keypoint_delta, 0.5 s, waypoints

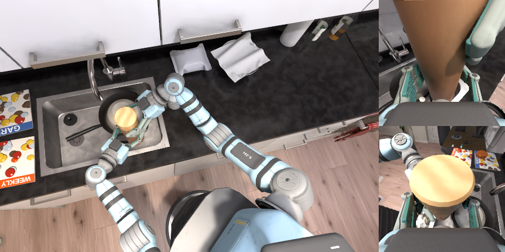R -167 777 270, -72 57 -41, -50 0 87, 72. L -162 853 277, 40 35 85, 90 1 -43, 72. Camera 1052, 7 94 32, 100 -7 0

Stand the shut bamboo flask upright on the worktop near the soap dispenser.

R501501500495498507504499490 L500499499530501487470500515
